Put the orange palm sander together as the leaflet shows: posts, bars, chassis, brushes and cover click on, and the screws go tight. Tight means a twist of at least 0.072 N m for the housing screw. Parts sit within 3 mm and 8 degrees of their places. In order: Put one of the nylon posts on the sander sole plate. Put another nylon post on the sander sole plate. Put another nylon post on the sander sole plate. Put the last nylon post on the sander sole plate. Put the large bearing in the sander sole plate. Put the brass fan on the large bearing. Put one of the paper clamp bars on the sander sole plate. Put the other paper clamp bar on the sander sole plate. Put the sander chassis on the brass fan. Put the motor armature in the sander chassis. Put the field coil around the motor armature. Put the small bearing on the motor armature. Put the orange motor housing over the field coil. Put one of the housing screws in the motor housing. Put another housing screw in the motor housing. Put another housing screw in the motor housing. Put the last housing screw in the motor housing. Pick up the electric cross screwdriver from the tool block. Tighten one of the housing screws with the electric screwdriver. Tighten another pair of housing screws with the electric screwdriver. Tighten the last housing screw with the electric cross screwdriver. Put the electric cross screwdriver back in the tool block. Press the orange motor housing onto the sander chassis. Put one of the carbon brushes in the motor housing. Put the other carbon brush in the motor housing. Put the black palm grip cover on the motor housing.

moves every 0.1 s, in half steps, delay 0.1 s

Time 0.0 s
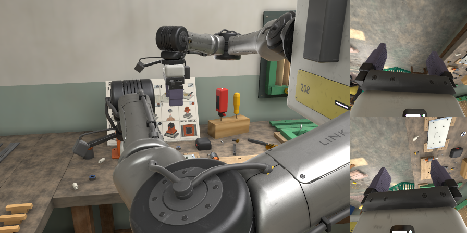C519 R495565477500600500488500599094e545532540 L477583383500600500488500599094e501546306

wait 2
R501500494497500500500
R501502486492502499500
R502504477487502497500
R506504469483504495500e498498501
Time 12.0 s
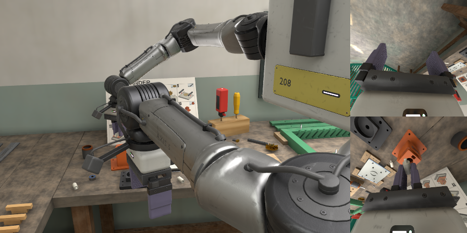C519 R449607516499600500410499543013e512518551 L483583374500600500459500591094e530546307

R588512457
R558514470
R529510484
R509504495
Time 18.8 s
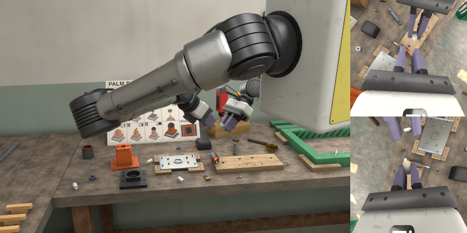C519 R535602511441572463448502585013e644562535 L526594507560571537553500415017e448557425

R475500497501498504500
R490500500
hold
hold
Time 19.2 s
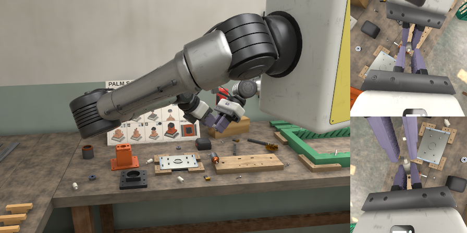C519 R531602510440571462447500585013e640562535 L526594507560571537553500415017e448557425

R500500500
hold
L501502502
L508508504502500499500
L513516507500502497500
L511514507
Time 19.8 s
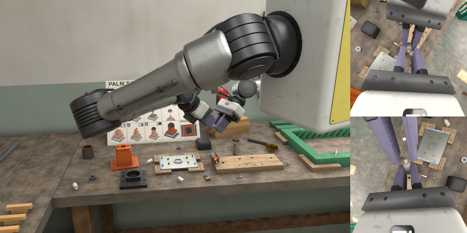C519 R531602510440571462447500585013e640562535 L527595507560570538553500415017e449559426

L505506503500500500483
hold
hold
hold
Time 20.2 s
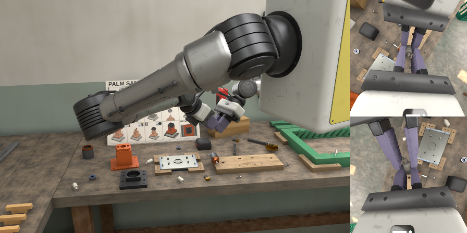C519 R531602510440571462447500585013e640562535 L528597508561570537552500415012e450559427

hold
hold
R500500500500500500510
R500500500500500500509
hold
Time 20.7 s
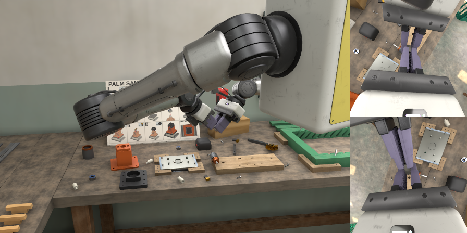C519 R531602510440571462447500585013e640562535 L528597508561570537552500415004e450559427

hold
hold
hold
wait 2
R515496509 L489488493
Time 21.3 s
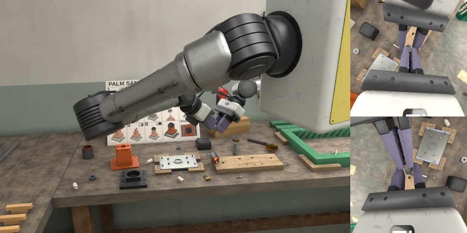C519 R531602510440571462447500585022e640562535 L528597508561570537552500415004e450559427

R528492516503500497500 L477478488498500501500
R532492510510500484500 L464484493492500512500
R528494500519500469500 L454502504483498524500
R528496493529500453500 L445532519475496539500
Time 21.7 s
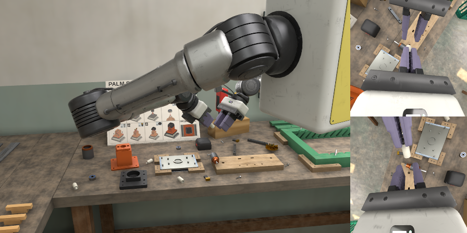C519 R537601512446577466447500585022e642557537 L522594507556575534553499415004e447554426

R533498486533500442500 L445558527468496549500
R539496484536500440500 L446578529465496555500
R537494485534500444500 L452590526465494555500
R530492486527500457500 L465598518469494551500e546510576
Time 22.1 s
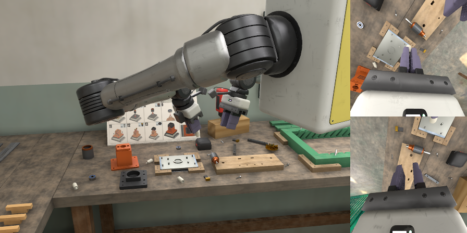C519 R544600509482598489447500585022e628547541 L511607512525596515556498417004e453553441

R524494488517500471500 L476596509477496542500e545518559
R515498493507500484500 L488572504486498524500e533518535
R505500496 L496546501
L497522500500500503500
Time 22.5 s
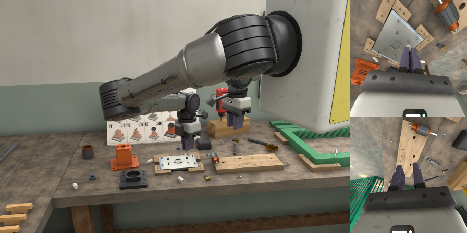C519 R548599508500600500448500585022e622543542 L506625514501600500558500419004e460557450

L502510499
L503504500
hold
hold
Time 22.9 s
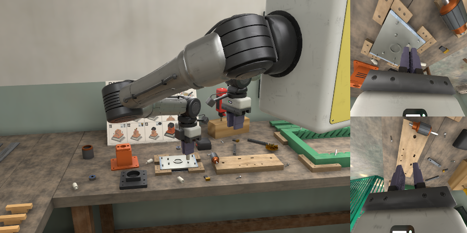C519 R548599508500600500448500585022e622544542 L506627514500600500558500419004e460557450

hold
L502502499498500501500
L502506499
L501508502
L500508500
